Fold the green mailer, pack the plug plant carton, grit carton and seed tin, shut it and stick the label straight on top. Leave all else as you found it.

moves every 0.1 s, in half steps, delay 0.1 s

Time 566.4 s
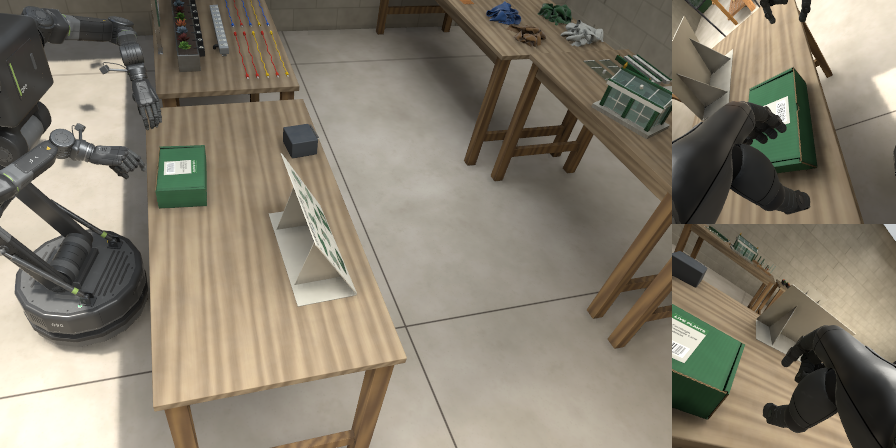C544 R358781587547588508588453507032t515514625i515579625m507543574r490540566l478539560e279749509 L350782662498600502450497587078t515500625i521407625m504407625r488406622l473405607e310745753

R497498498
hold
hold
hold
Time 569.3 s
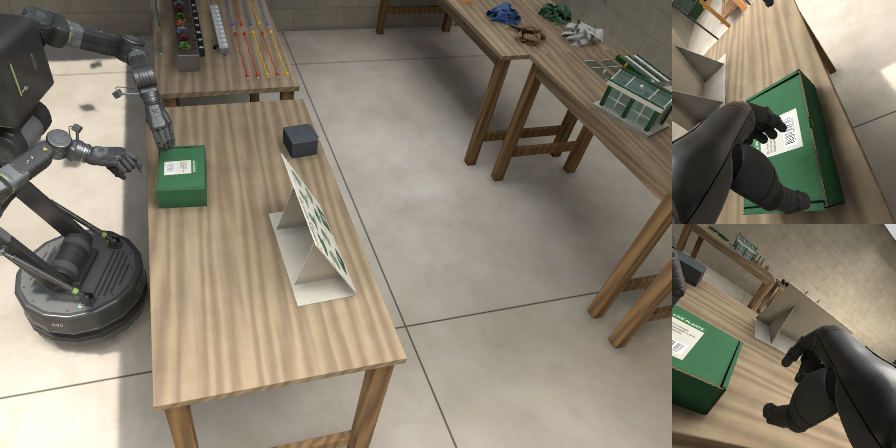C544 R358781586547588509588453507032t515514625i515579625m507543574r490540566l478539560e279749509 L362789649502600507453495588078t515500625i521406626m504407625r488406622l473405607e320751739

L428450587493492507500
L443460568494494505500
L469478534
R498500499
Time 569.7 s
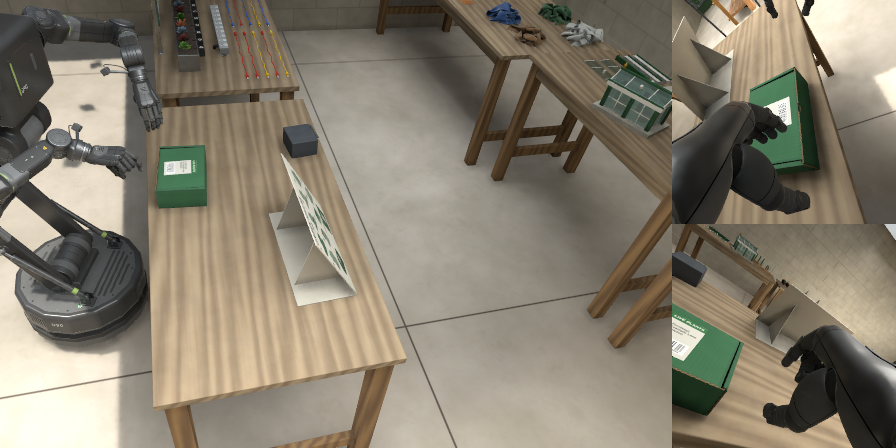C544 R358781587547588508588453508032t515514625i515579625m507543574r490540566l478539560e279749509 L351782662499600502450498586078t515500625i521406626m504407625r488406622l473405607e310745753

hold
hold
hold
hold
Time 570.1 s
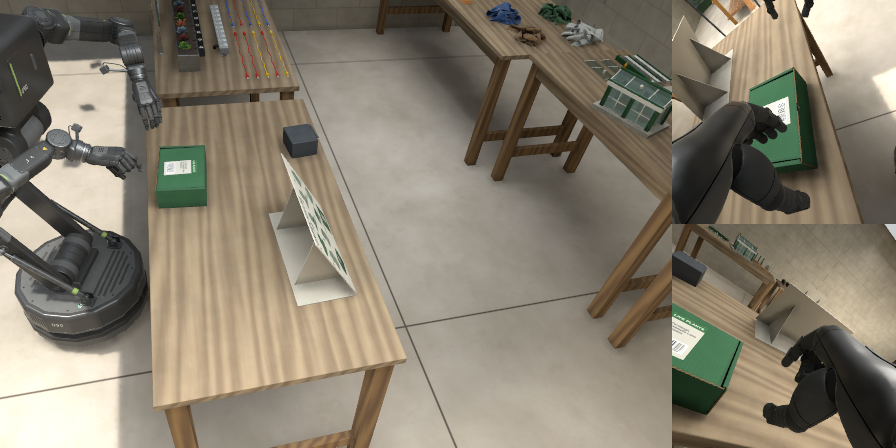C544 R358781586547588509588453507032t515514625i515579625m507543574r490540566l478539560e279749509 L351782662498600503450497587078t515500625i521406626m504407625r488406622l473405607e310745753

L498500503
L501500503
L501500503
hold
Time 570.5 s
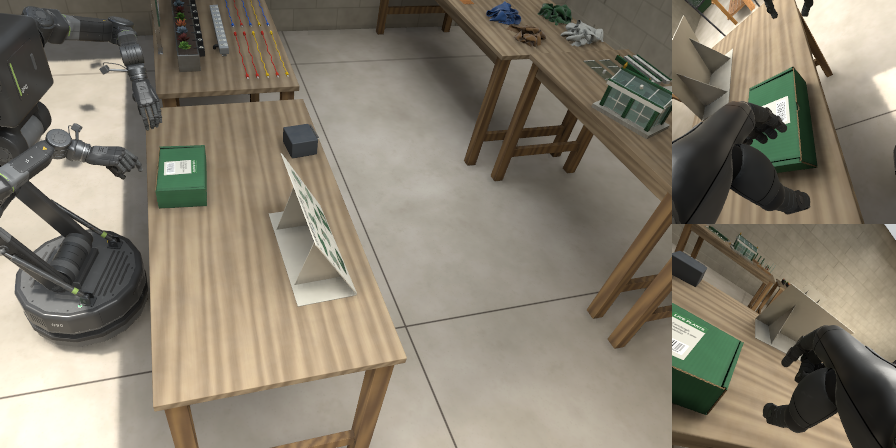C544 R358781587547588508588453507032t515514625i515579625m507543574r490540566l478539560e279749509 L351782662498600503450497587078t515500625i521406626m504407625r488406622l473405607e310745753

hold
hold
hold
hold
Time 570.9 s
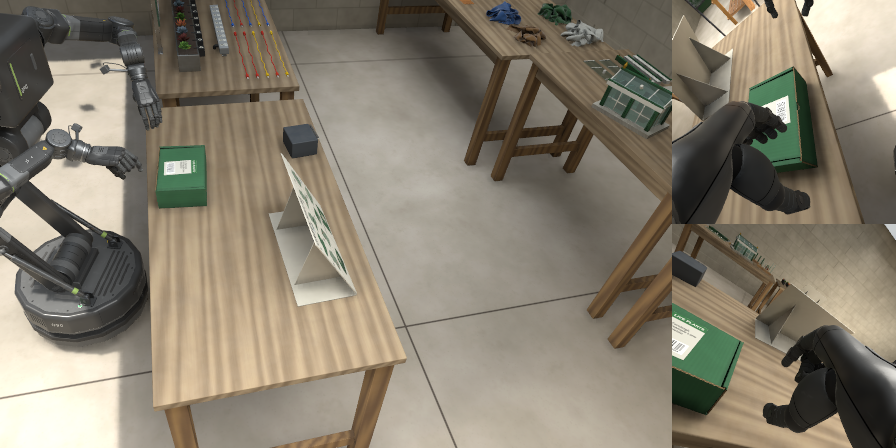C544 R358781587547588509588453507032t515514625i515579625m507543574r490540566l478539560e279749509 L351782662498600503450497587078t515500625i521406626m504407625r488406622l473405607e309745753

hold
hold
hold
hold
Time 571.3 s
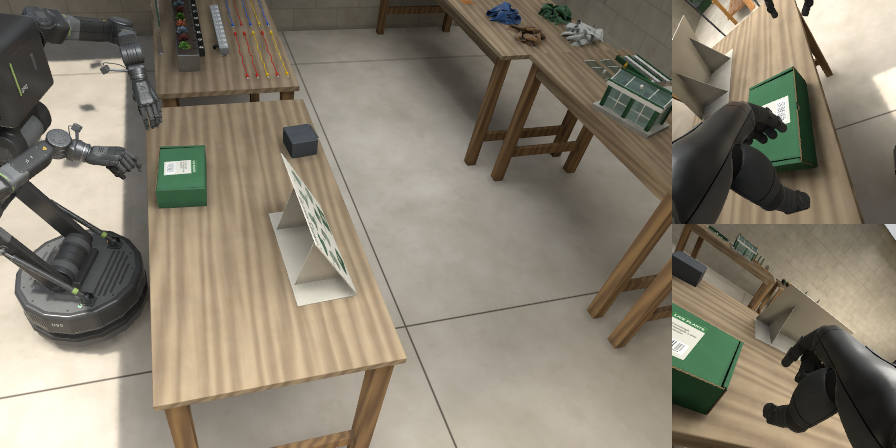C544 R358781587547588509588453507032t515514625i515579625m507543574r490540566l478539560e279749509 L351782662498600503450497587078t515500625i521406626m504407625r488406622l473405607e309745753

done
